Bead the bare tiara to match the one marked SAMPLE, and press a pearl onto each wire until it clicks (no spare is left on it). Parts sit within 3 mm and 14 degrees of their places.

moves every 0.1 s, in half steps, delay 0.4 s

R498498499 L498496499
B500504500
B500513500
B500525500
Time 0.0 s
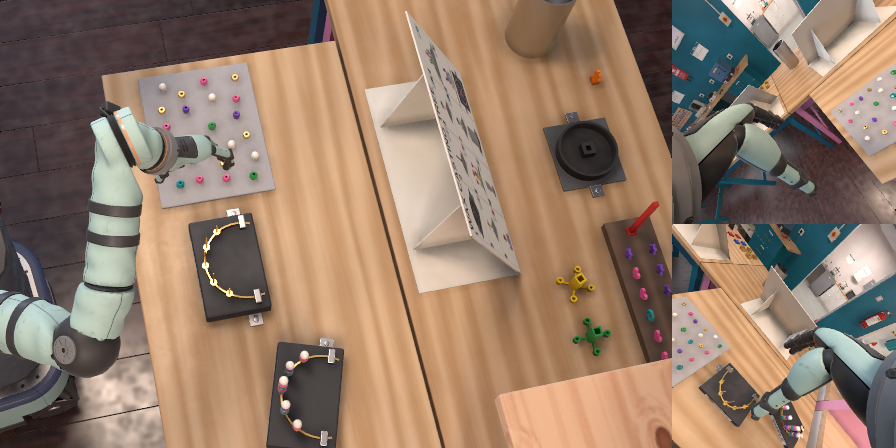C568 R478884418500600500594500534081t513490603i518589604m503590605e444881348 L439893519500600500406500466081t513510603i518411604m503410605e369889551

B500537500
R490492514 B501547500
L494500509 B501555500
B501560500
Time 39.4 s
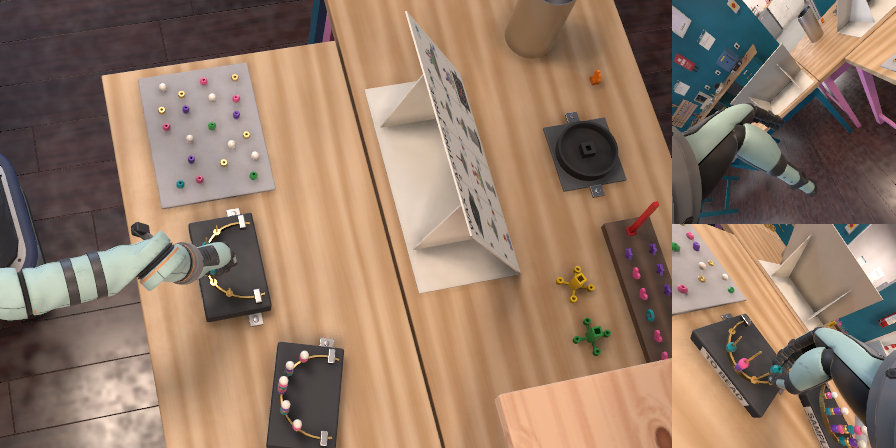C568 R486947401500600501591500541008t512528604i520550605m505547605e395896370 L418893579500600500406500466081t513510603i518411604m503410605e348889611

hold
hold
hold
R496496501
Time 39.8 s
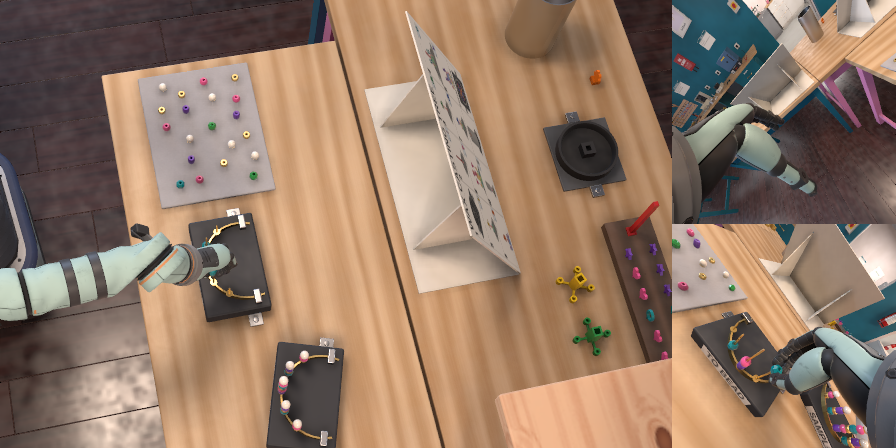C568 R486947401500600500591500541008t512528604i520549605m505547605e395896370 L418893579500600500406500466081t513510603i518411604m503410605e348889611

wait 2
R498498501
R499502502
R500504500
R498506499
R496510501
R496514501
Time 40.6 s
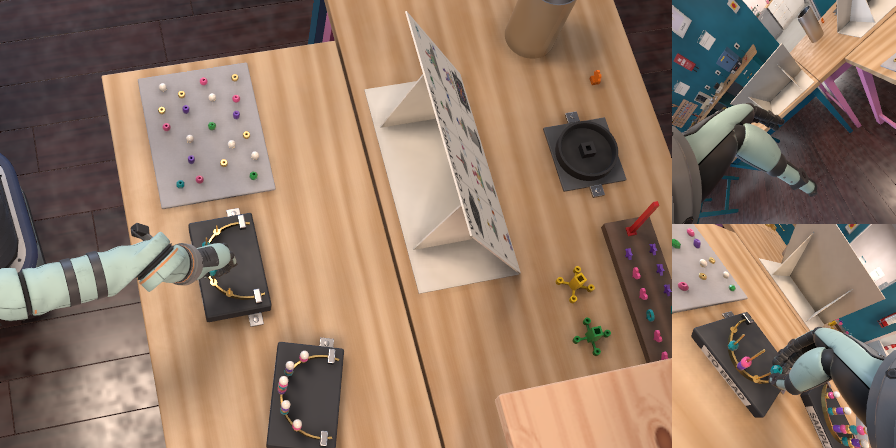C568 R486948401500600500591500541008t512528604i520549605m505547605e395896370 L418893579500600500406500466081t513510603i518411604m503410605e348889611

R498520501
R498526501
R498530499
R496530499t501505499i500498499m500497499
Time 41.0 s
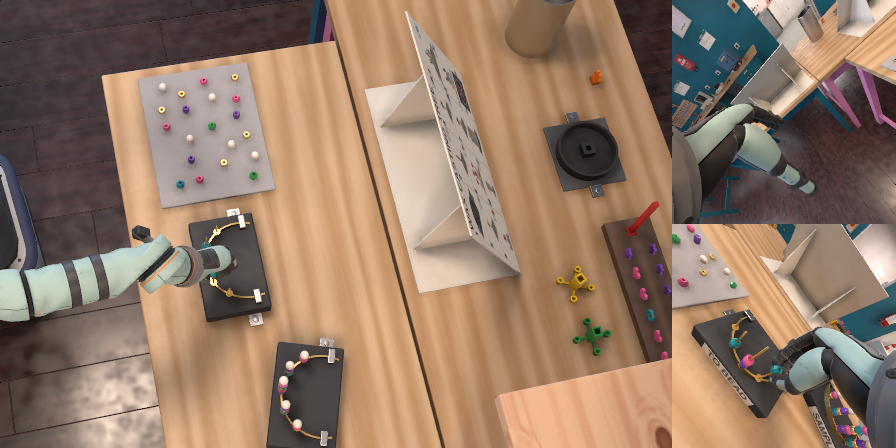C568 R486951401500600500591500541008t512528604i520549605m505547605e395897370 L418893579500600500406500466081t513510603i518411604m503410605e348889611

R496518501t500502500i500499500m500499500
R498506501t500499500i500501500m500501500
Rt500499500i500501500m500501500
Rt500498500i500502500m500502500
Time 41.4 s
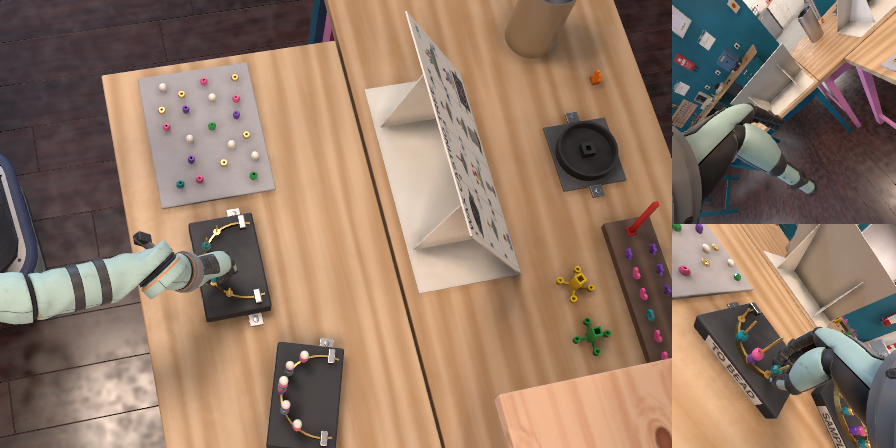C568 R486958401500600500591500541008t512528604i520549605m505547605e396899370 L418893579500600500406500466081t513510603i518411604m503410605e348889611

Rt500498500i500503500m500503500
Rt500496500i500504500m500504500
Rt500497500m500505500
Ri500503500m500505500
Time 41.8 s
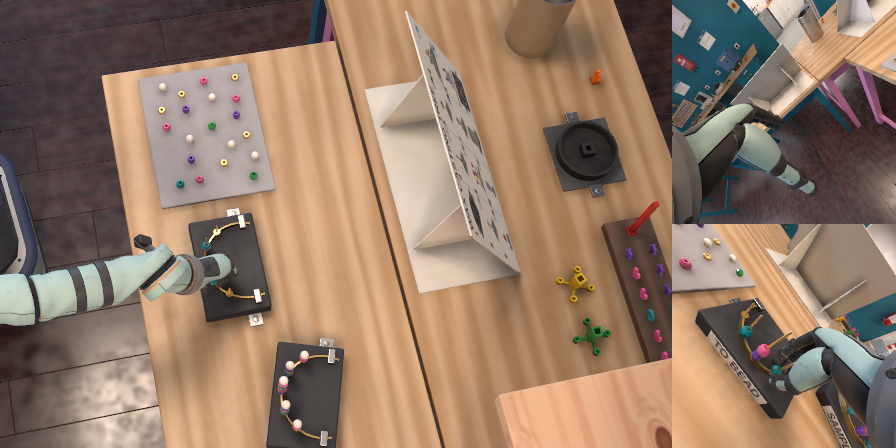C568 R486959401500600500591500541011t512526604i520551605m505549605e396900370 L418893579500600500406500466081t513510603i518411604m503410605e348889611

R496494501
R496484499t501500500
R498470499
R498454501
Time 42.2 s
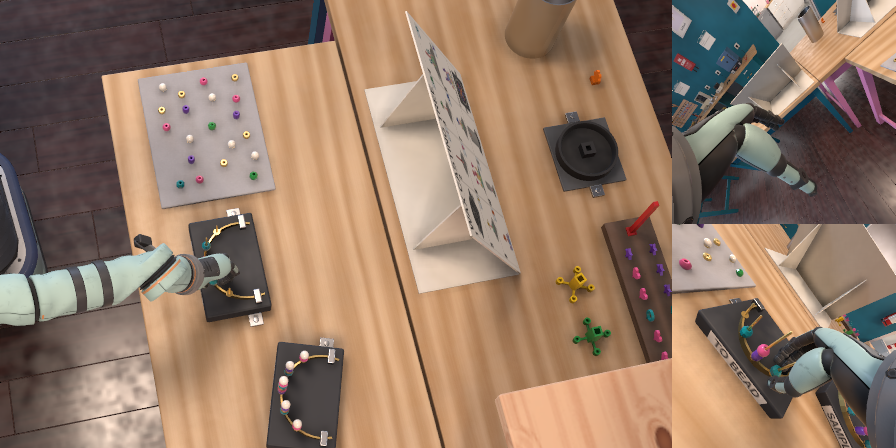C568 R486959401500600500591500541019t512523604i520555605m505554605e396900370 L418893579500600500406500466081t513510603i518411604m503410605e348889611

R498444501
R498454501
R496472499
R498484499
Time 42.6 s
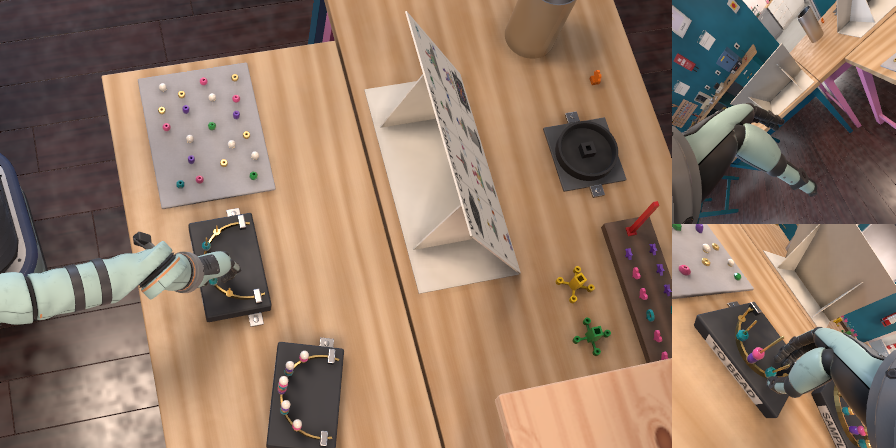C568 R486954401500600500591500541021t513523604i520556605m505556605e396898370 L418893578500600500406500466081t513510603i518411604m503410605e348889611

hold
hold
hold
R496496501t500499501i500502501
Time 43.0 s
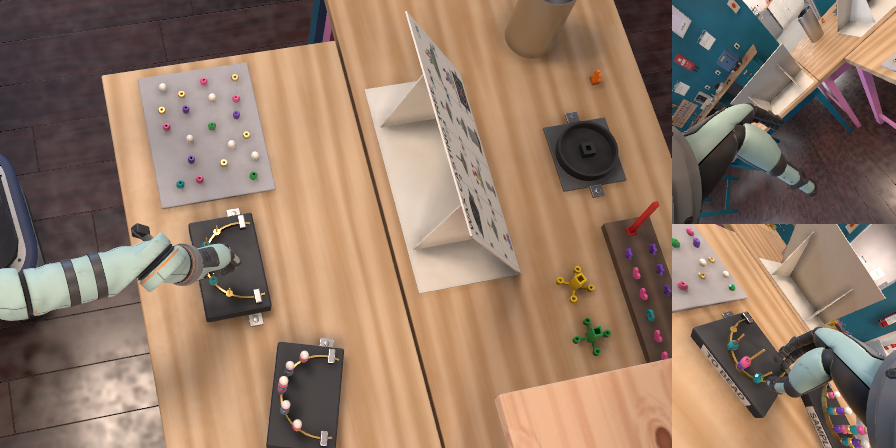C568 R486947401500600500591500541021t513523604i520556605m505556605e395896370 L418893579500600500406500466081t513510603i518411604m503410605e348889611

Rt500492502i499510502m500493495
Rt500480502i498521502m499482480
Rt500472499i495527499m500481466
Rt500474497i495524497m500488465
Ri494514496m501497479
Rm501499491
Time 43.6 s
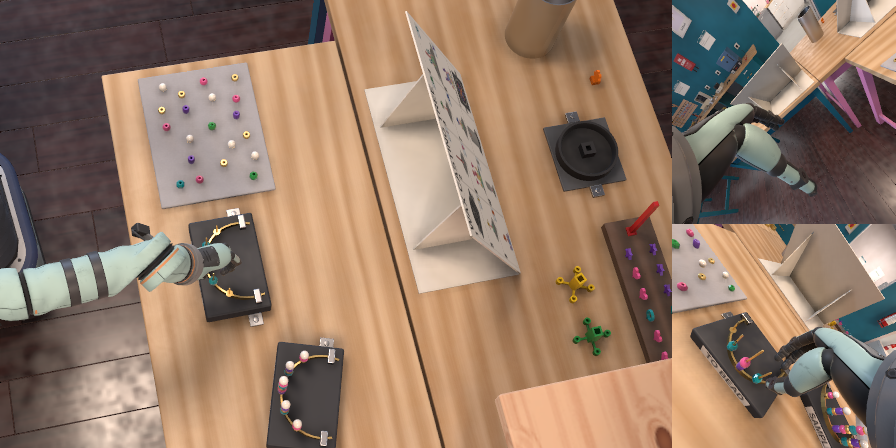C568 R486947401500600500591500541029t513516606i520566607m505548599e395896370 L418893579500600500406500466081t513510603i518411604m503410605e348889611

Rm500500496
Rm500501496
hold
hold
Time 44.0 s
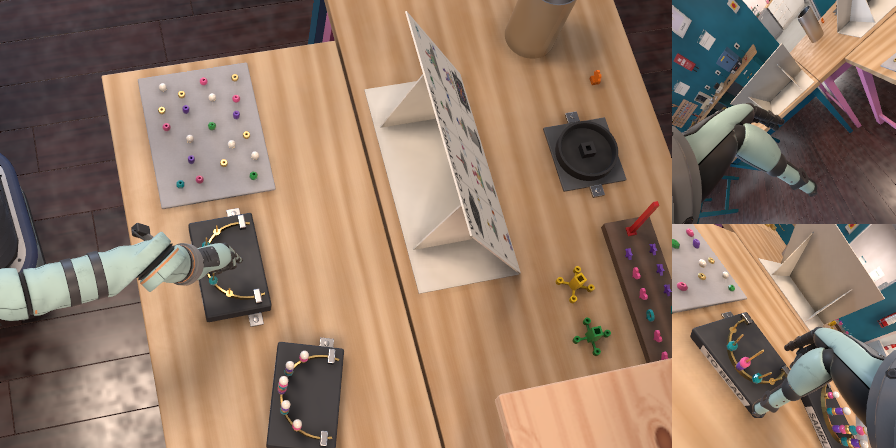C568 R486947401500600500591500541058t513491604i513587605m505536566e395896370 L418893579500600500406500466081t513510603i518411604m503410605e348889611

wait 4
R497490503t500506501i500497500
R498482508t500509499i500492497
R497476520500504500500t500513495i500488491
R497474534500508500500t500513488i500491489
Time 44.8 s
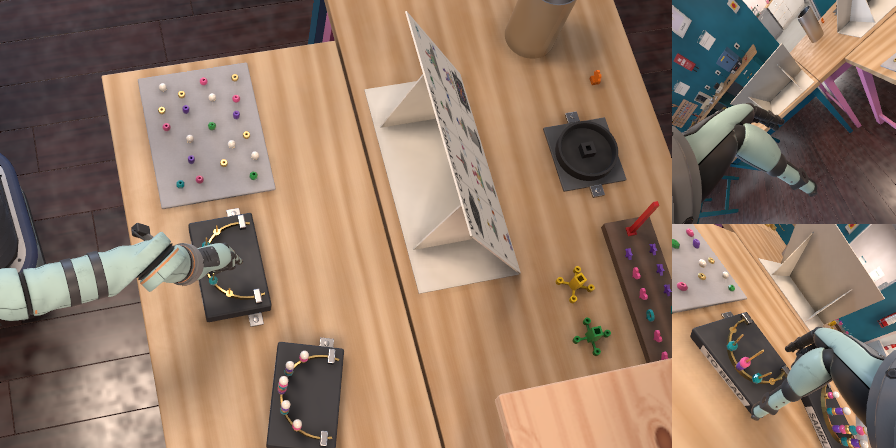C568 R486947401500600500591500541059t512490603i513586605m505537562e395896370 L418893579500600500406500466081t513510603i518411604m503410605e348889611

R501480552500514500500t500511488i500491488
R501490566500518500500t501511491i501491493
R499500572500520500500t501511495i501490496
R500506577500520500500t501510498i501491499e540526519
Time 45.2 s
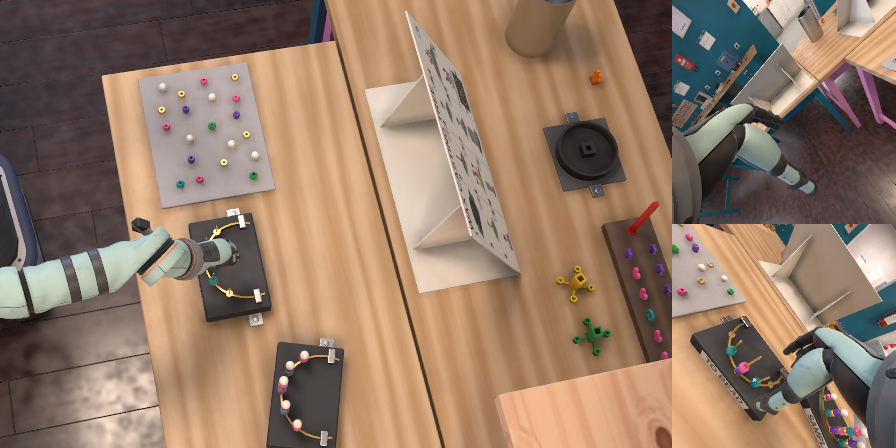C568 R486944404500600500592500539042t513501602i513574601m505537562e396897371 L418893578500600500406500466081t513510603i518411604m503410605e348889611

R500508577501520498500t500505499i500495500
R501510575501520498500i501495500
R499516574500520500500i501496500
R499520574500518500500
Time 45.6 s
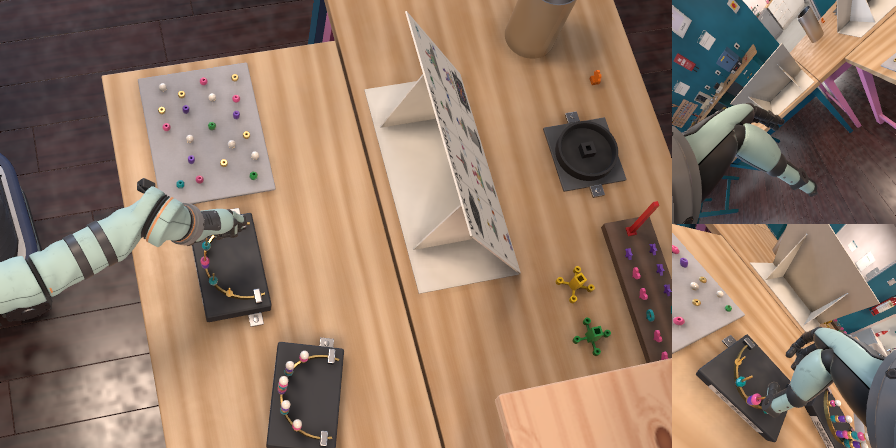C568 R487943418499600500597501526023t514515591i514564592m505537562e403901374 L418893579500600500406500466081t513510603i518411604m503410605e348889611

R499522572501518498500t501503500
R500524570501520498500t501504500
R500528568500518500500t500501500i500498499
R501532565500518500500t500501500i499500500
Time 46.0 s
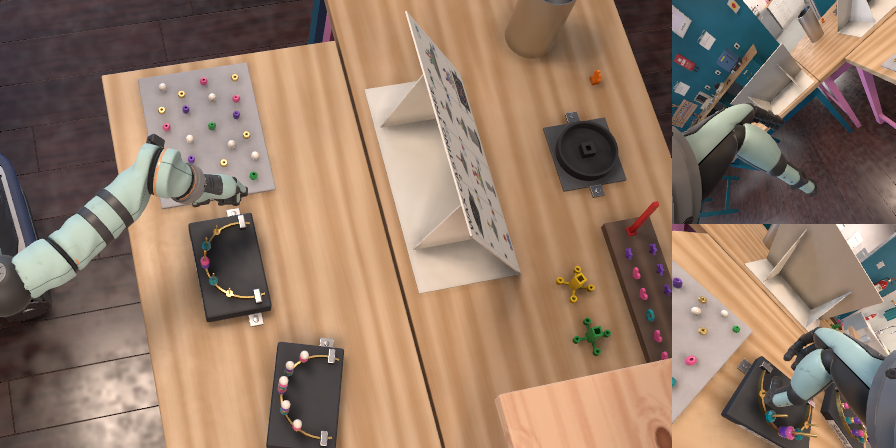C568 R487947435500600500599500511016t514518590i515557592m505537562e413908380 L418893579500600500406500465081t513510603i518411604m503410605e348889611

R500534556500516500500i500499500
R498534547500512500500t500503499i500497499m500500499
R498532532501508498500t500501500i500501500m500499500
R497526520501504498500
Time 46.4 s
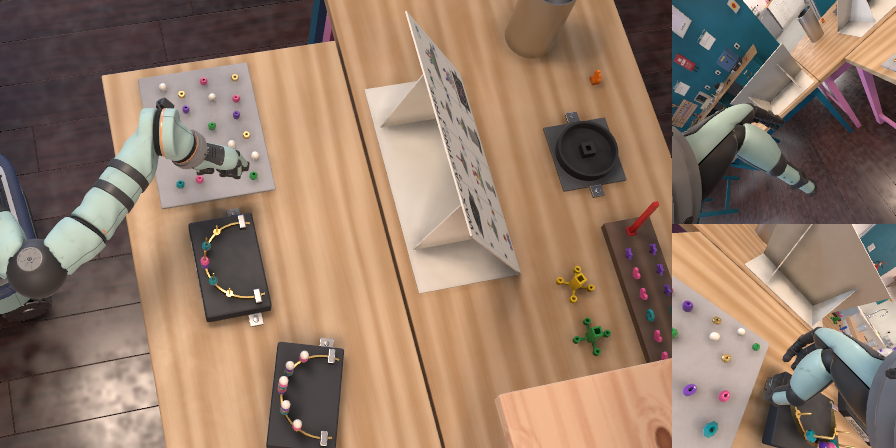C568 R488953451500600500600500496013t514521590i515556591m505537562e423915391 L418893579500600500406500465081t513510603i518411604m503410605e348889611

R497518510m500500501
R499512504
R498506501
hold
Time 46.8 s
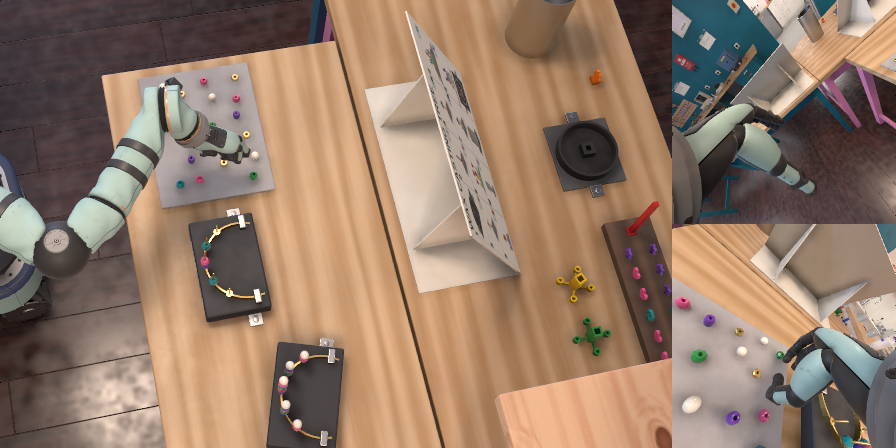C568 R488961460500600500599500488011t514522590i515555591m505537562e427919398 L418893579500600500406500466081t513510603i518411604m503410605e348889611

R498496499
hold
hold
hold
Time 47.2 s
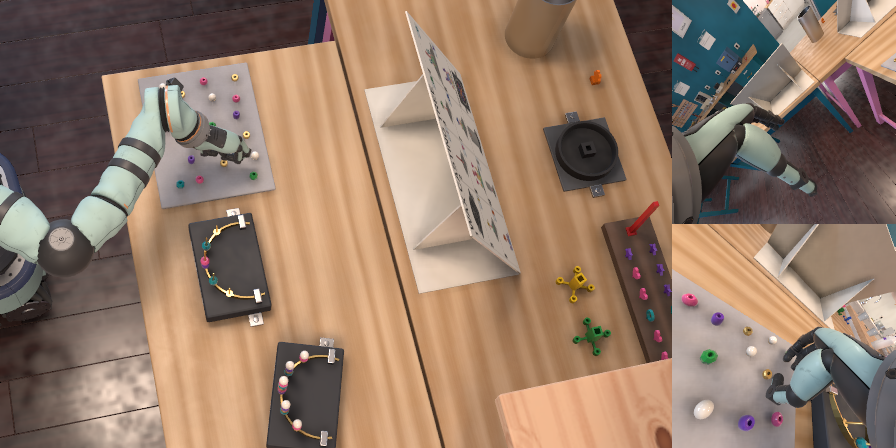C568 R488964461500600500599500488012t514522590i514557591m505537562e427921398 L418893579500600500406500466081t513510603i518411604m503410605e348889611

hold
R499496498
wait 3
R498512499
R498526499
R498528499
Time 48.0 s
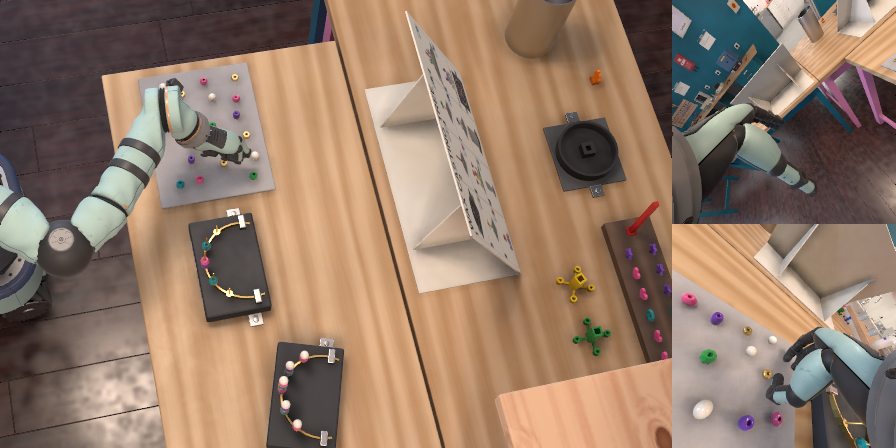C568 R489964461500600500599500488012t514522590i514557591m505537562e427920398 L418893579500600500406500466081t513510603i518411604m503410605e348889611

R498526499
R498518499
R496510501
hold
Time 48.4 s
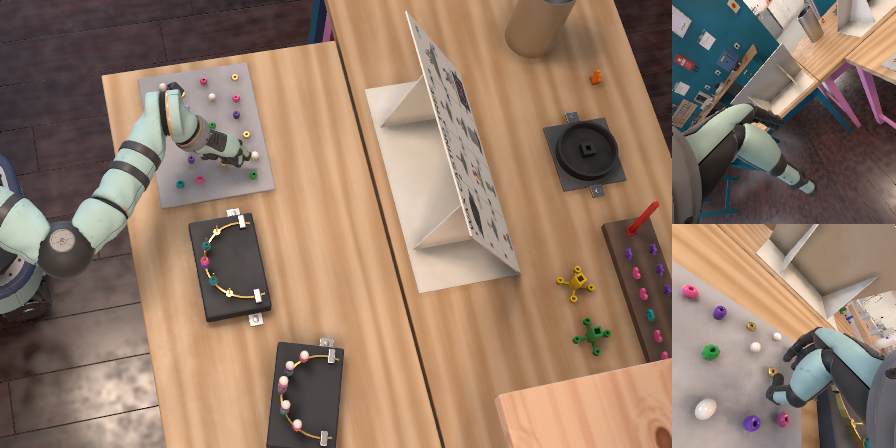C568 R489969461500600500599500488012t514522590i514557591m505537562e427923398 L418893579500600500406500466081t513510603i518411604m503410605e348889611

R498498499
Rt500502500i500498500
Rt500505500i500495500
hold
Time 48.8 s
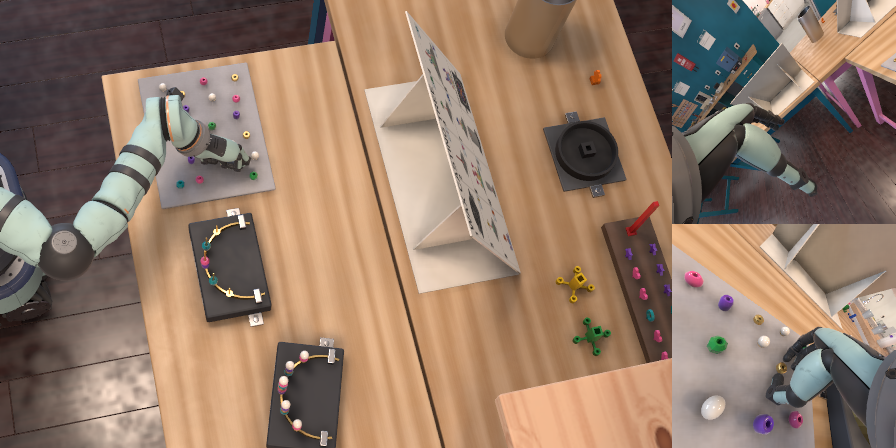C568 R488972461500600500599500488012t514522590i514557591m505537562e427924398 L418893579500600500406500466081t513510603i518411604m503410605e348889611

Ri501496500
Ri501496500
Ri500496500
Rt500501500i500496500
Rt501499500i499500500
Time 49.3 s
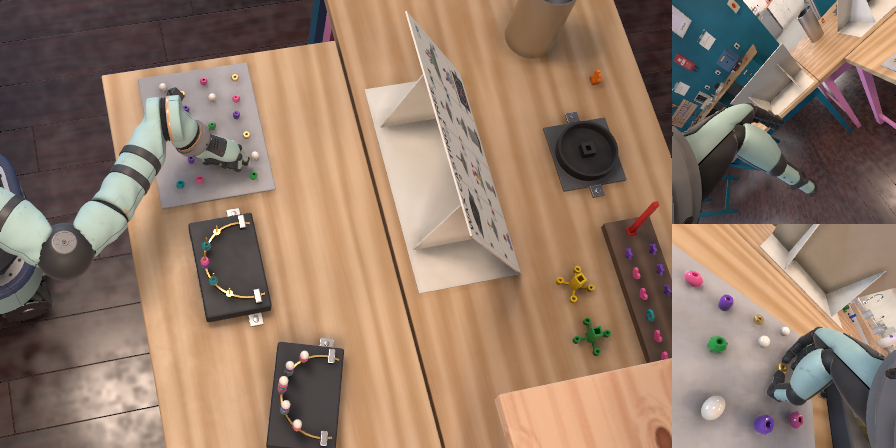C568 R489972461500600500599500488006t514526590i515552591m505537562e427924398 L418893579500600500406500466081t513510603i518411604m503410605e348889611

Ri500501500m500500498
Rt500501499i500499499
Rt500502499i500498500m500500498
Rm500500498
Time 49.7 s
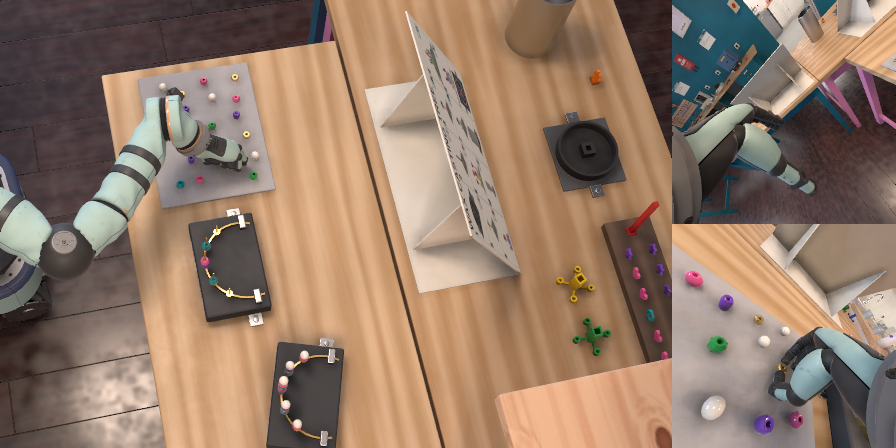C568 R488972461500600500599500488004t514527591i515550592m505537562e427924398 L418893579500600500406500466081t513510603i518411604m503410605e348889611

hold
hold
R498494499
R498488499
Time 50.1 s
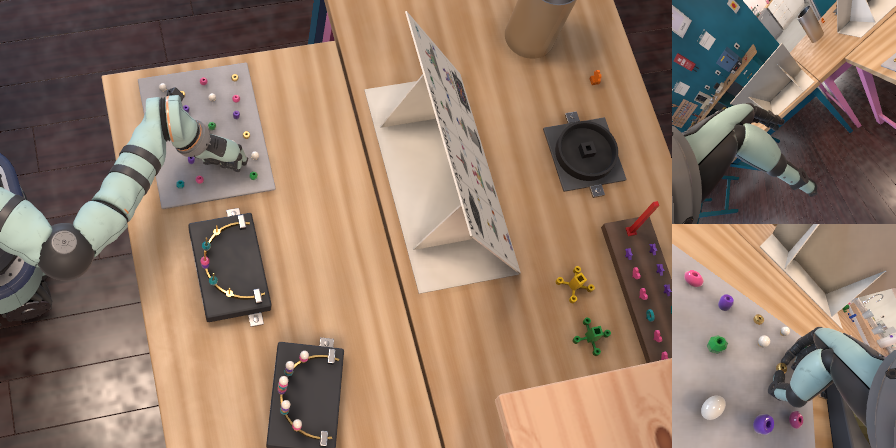C568 R489972461500600500599500488004t514527590i515550591m505537560e427924398 L418893579500600500406500466081t513510603i518411604m503410605e348889611

R498480499
R498472493
R497456472
R495442449
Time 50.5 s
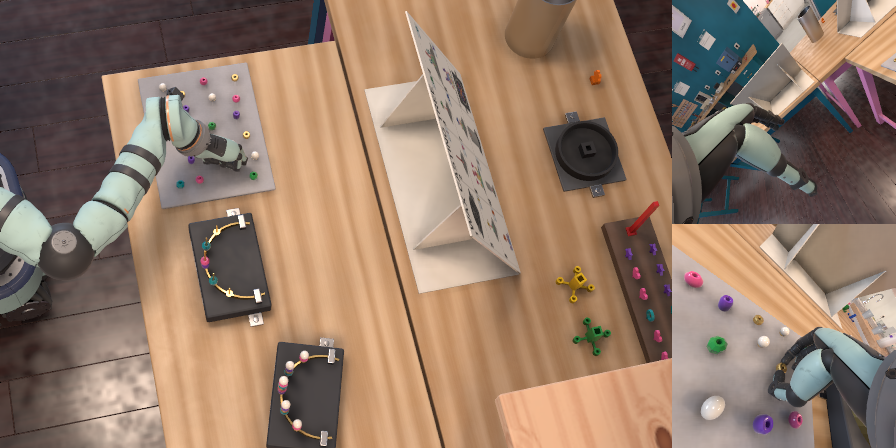C568 R489971461500600500599500488004t514527590i515550592m505537559e427924398 L418893579500600500406500466081t513510603i518411604m503410605e348889611

R492442428
R493448411
R494458405
R494468407
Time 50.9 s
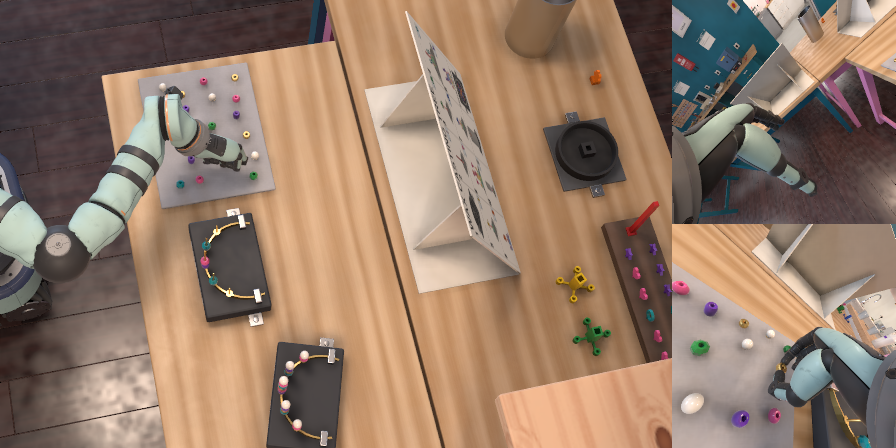C568 R488963455501600500599499488004t514527590i515550592m505537559e424919393 L418893579500600500406500466081t513510603i518411604m503410605e348889611

R493480417
R495492432
R497504456
R497512479
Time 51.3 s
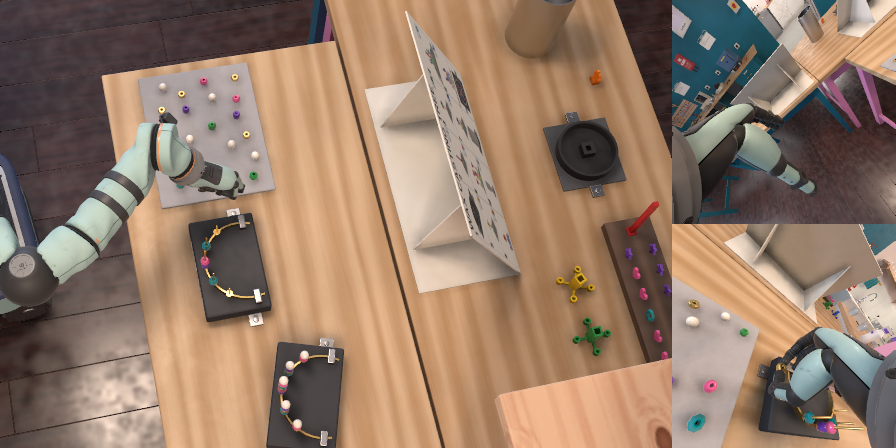C568 R487954435501600500599499488004t514527590i515550592m505537559e414910381 L418893579500600500406500466081t513510603i518411604m503410605e348889611

R496508491
hold
hold
R498496501
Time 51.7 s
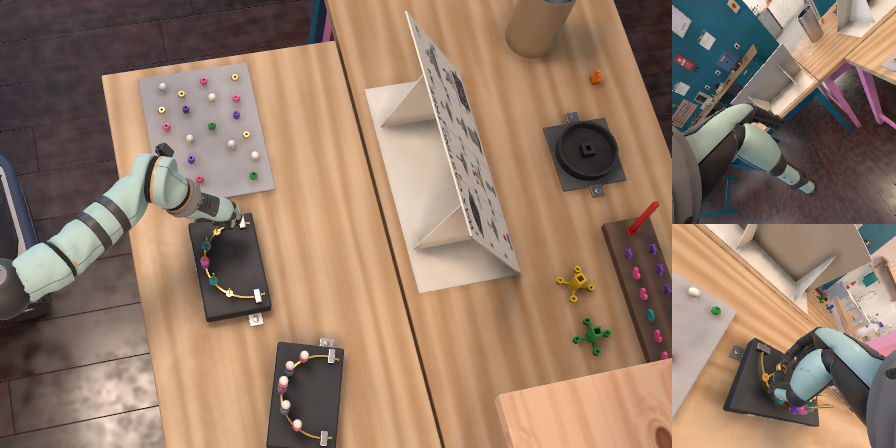C568 R487955424500600500599500488004t514527590i515550592m505537559e408907376 L418893579500600500406500466081t513510603i518411604m503410605e348889611

hold
hold
R498498501
hold
hold
R498496501
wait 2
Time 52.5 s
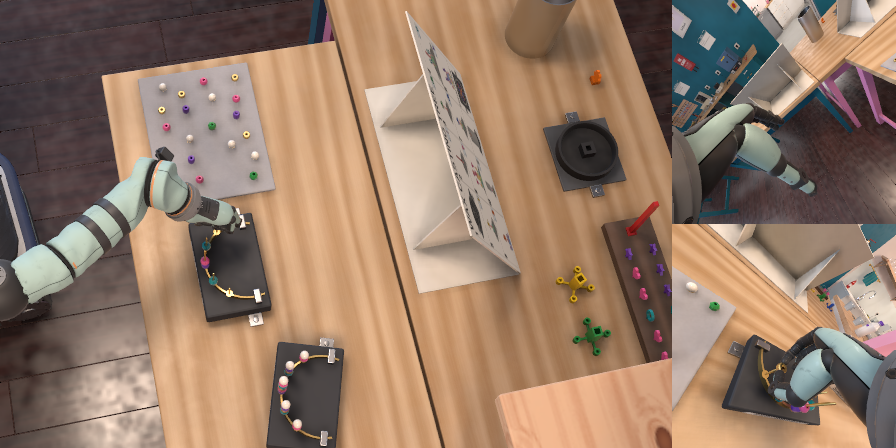C568 R487955424500600500599500488004t514527590i515550592m505537559e407907376 L418893579500600500406500466081t513510603i518411604m503410605e348889611

R500498500
R500502500
R498504501
R498506501
R498510499
R496514499
R496520499
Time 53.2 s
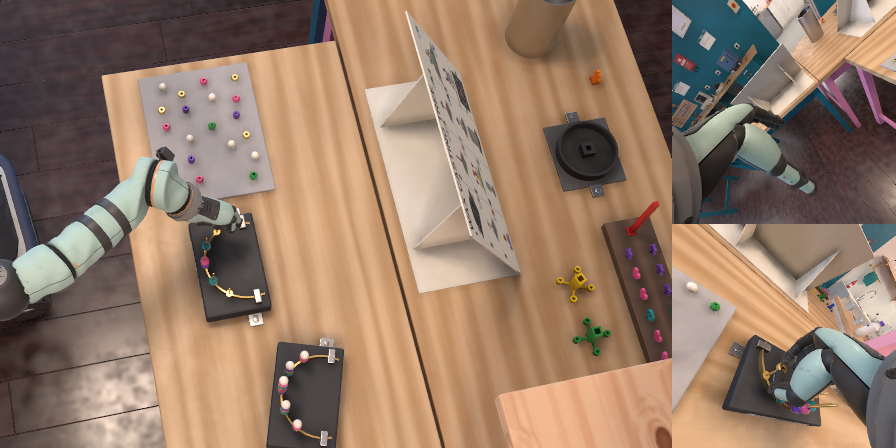C568 R487956424500600500599500488004t514527590i515550592m505537559e408907376 L418893579500600500406500466081t513510603i518411604m503410605e348889611

R498524501t500501500
R498514501t500501500i500499500
R498502499t500499500i500501500
R498498499t500498500i500502500
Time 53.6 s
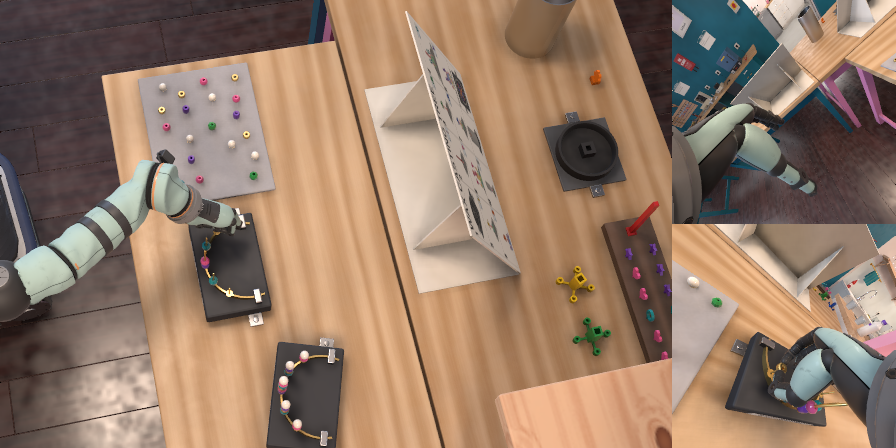C568 R487960424500600500599500488004t514527590i515550592m505537559e408909376 L418893579500600500406500466081t513510603i518411604m503410605e348889611

Rt500497500i500502500
Rt500497500i500503500
Rt500496500i499506500m500500501
Rt500498500m500500502
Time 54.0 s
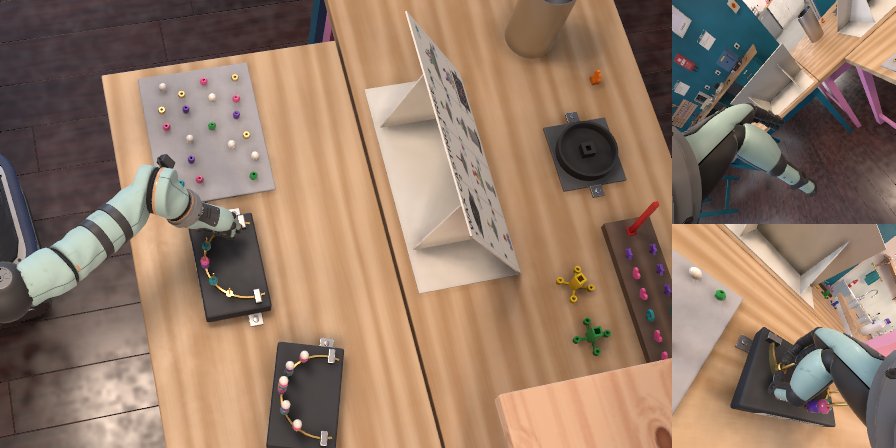C568 R487963424500600500599500488005t514526590i515550592m505537559e408910376 L418893579500600500406500466081t513510603i518411604m503410605e348889611

R498494501m500500503
R498484501
R498470501i500500499
R498458506
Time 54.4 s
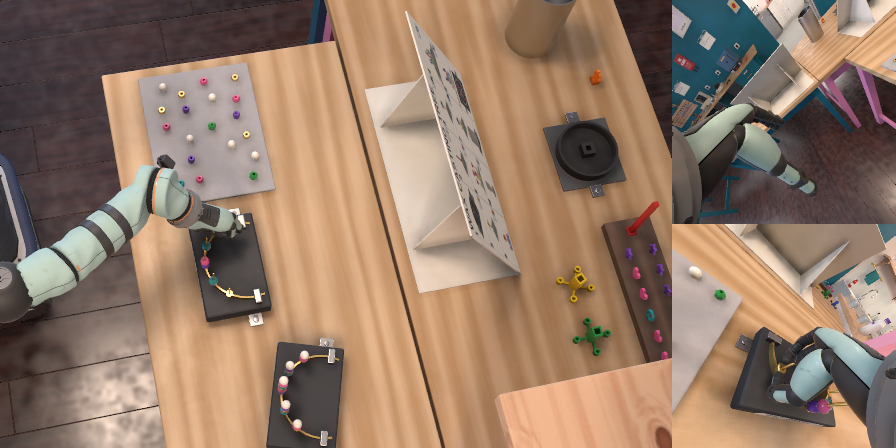C568 R487963424500600500599500488011t514523590i515555592m505537560e408910376 L418893579500600500406500466081t513510603i518411604m503410605e348889611

R500454515
R506466539
R513482568500498500500
R518496586e556528552
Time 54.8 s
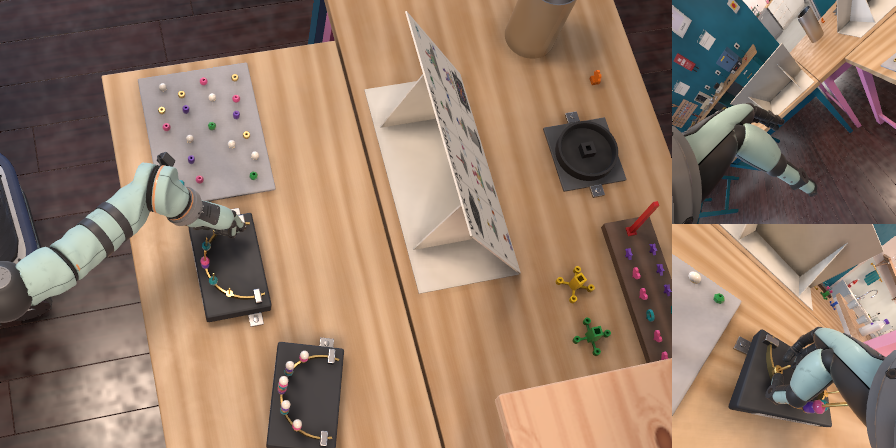C568 R487959424500600500599500488012t514522590i514557592m505537562e408908376 L418893579500600500406500466081t513510603i518411604m503410605e348889611

R520504596500498500500
R519508598500496500500
R517514598
R518518596501498498500
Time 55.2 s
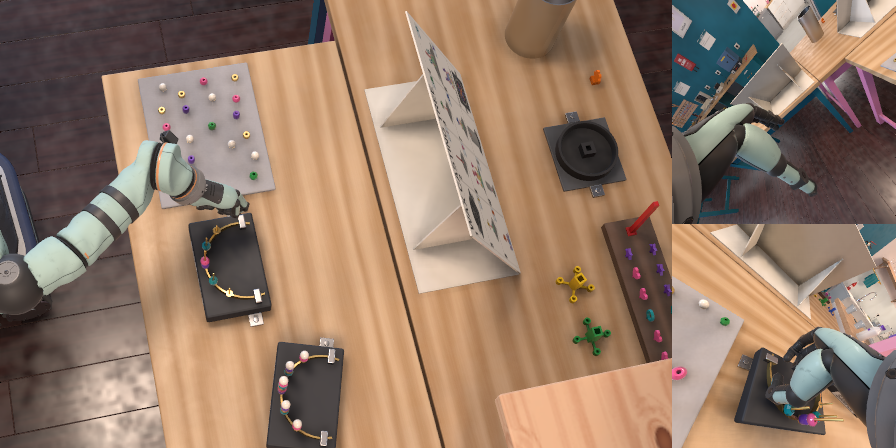C568 R489953435500600500599500489012t514522590i514557591m505537562e417912384 L418893579500600500406500465081t513510603i518411604m503410605e348889611

R518522594501498498500
R516524581501498498500
R512522565501498498500
R505520543
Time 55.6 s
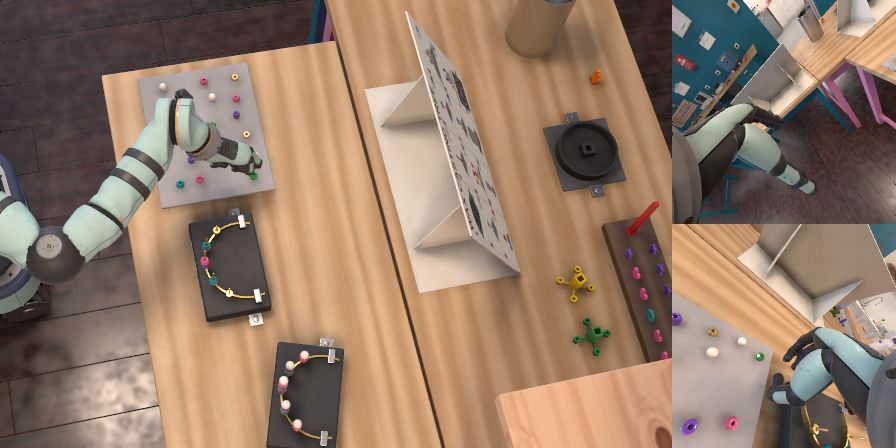C568 R494957457499600500600501490012t514522590i514557591m505537562e429918400 L418893579500600500406500465081t513510603i518411604m503410605e348889611

R502516523
R500508508
hold
hold
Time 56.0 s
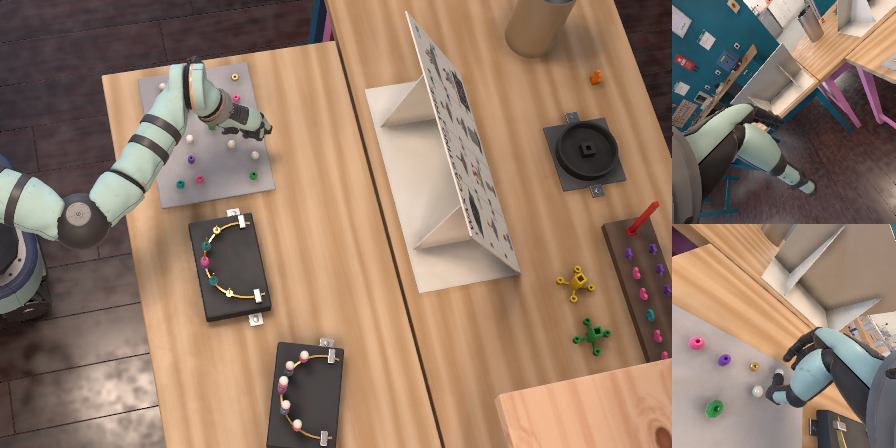C568 R498962474499600500600501492012t514522590i514557591m505537562e434923413 L418893579500600500406500465081t513510603i518411604m503410605e348889611

hold
hold
hold
R499496498
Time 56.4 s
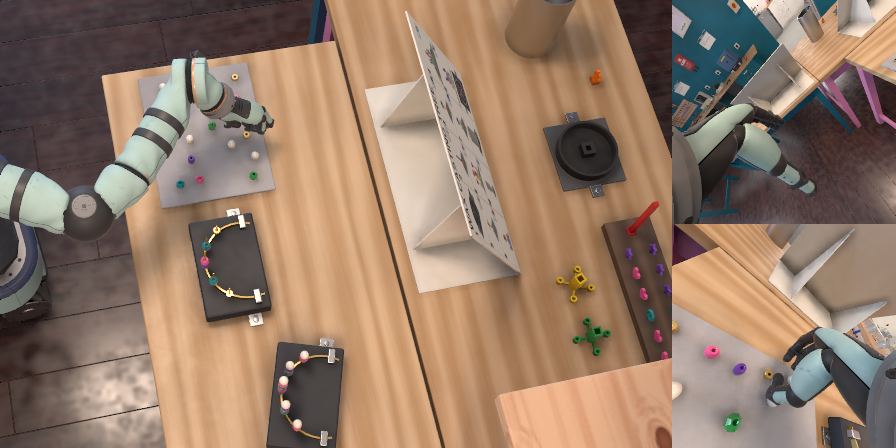C568 R498964476500600500600500492012t514522590i514557591m505537562e434924414 L418893579500600500406500466081t513510603i518411604m503410605e348889611

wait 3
R497512497
R497526497
R498528499
R498526499
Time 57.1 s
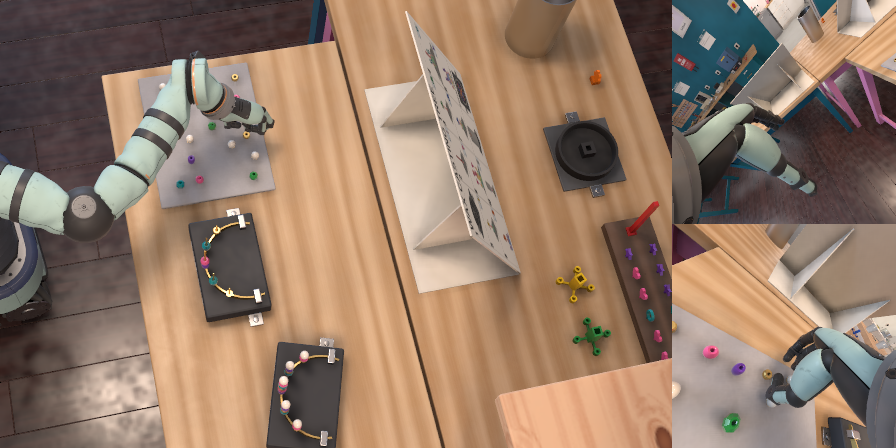C568 R499964476500600500600500492012t514522590i514557591m505537562e434924414 L418893579500600500406500466081t513510603i518411604m503410605e348889611

R498518499
R498508499
R498502499
hold
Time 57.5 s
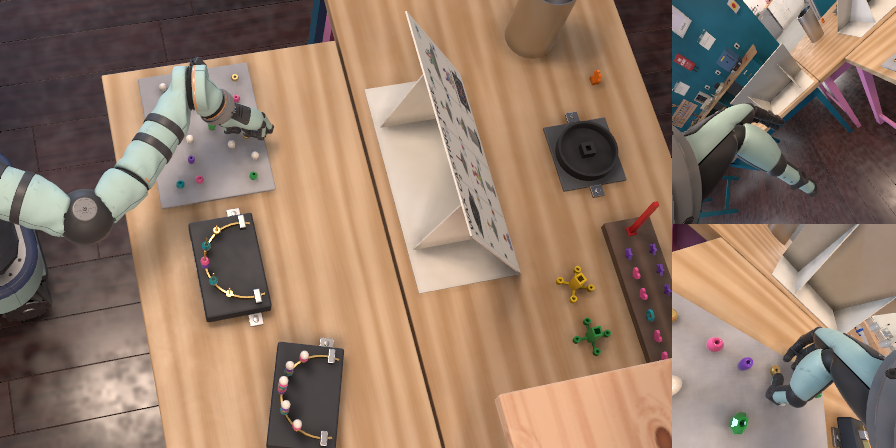C568 R498971476500600500600500492012t514522590i514557591m505537562e433927414 L418893579500600500406500466081t513510603i518411604m503410605e348889611

hold
Rt500502501i500498501
Rt500505500i500496500
hold
Ri500495500
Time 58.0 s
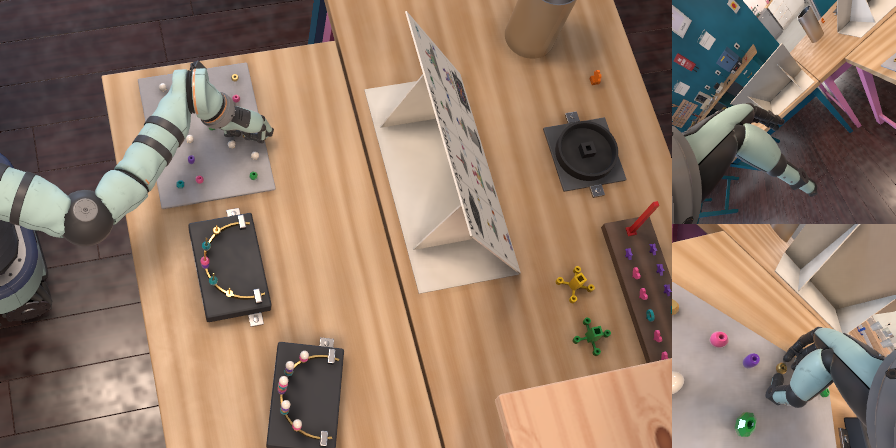C568 R499972476500600500600500492012t514522590i514557591m505537562e433928414 L418893579500600500406500466081t513510603i518411604m503410605e348889611

Ri500496500
Rt500501500i500496500
Rt500501500i500496500
Rt500498500i500499500
Rt500499500m500500499
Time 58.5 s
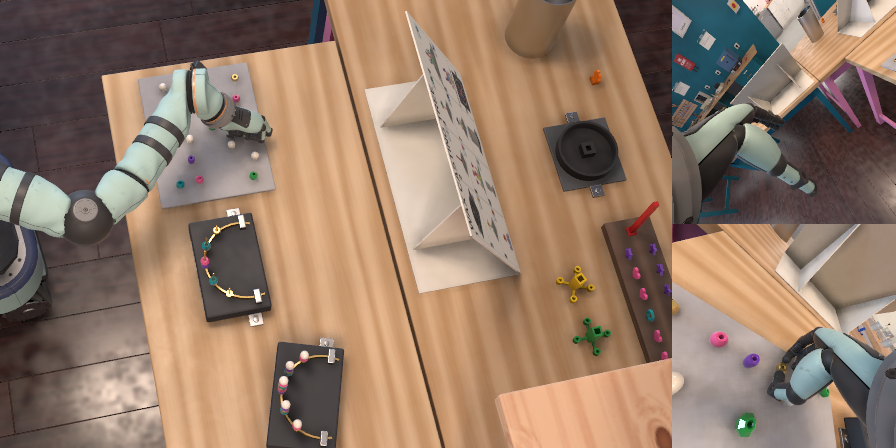C568 R499972476500600500600500492005t514527590i515552591m505537562e433928414 L418893579500600500406500466081t513510603i518411604m503410605e348889611

Rt500501499i500499499m500500498
hold
Rm500500498
hold
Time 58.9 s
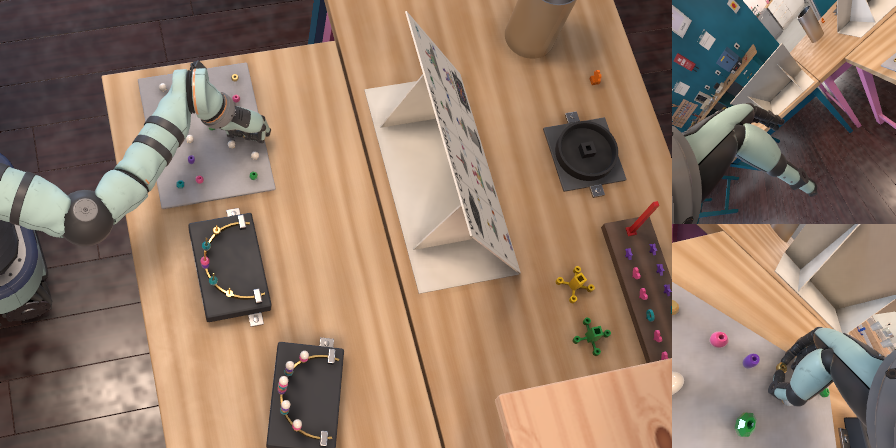C568 R499972476500600500600500492005t514526591i515550591m505537562e433928414 L418893579500600500406500466081t513510603i518411604m503410605e348889611

hold
R496492499
R496488499
R499480498
R498472493
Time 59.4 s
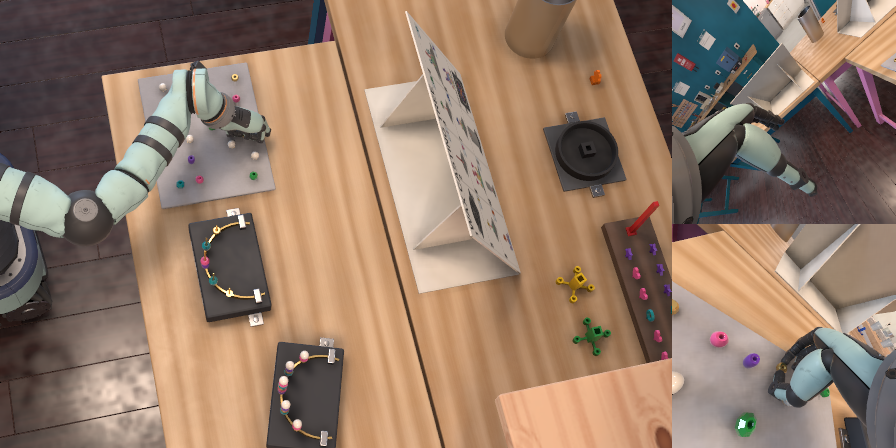C568 R499972476500600500600500492004t514527590i515550591m505537560e433928414 L418893579500600500406500466081t513510603i518411604m503410605e348889611

R489458472500498500500
R483448446500496500500
R479444424
R474446410500498500500
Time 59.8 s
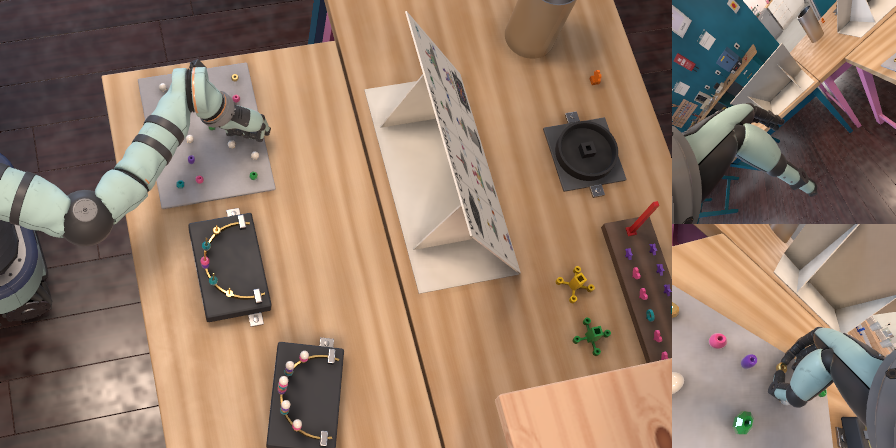C568 R499970475500600500600500492004t514527590i515550591m505537559e433926413 L418893579500600500406500466081t513510603i518411604m503410605e348889611

R472452403499496502500
R473456402499496502500
R473460402499496502500
R471464399499496502500
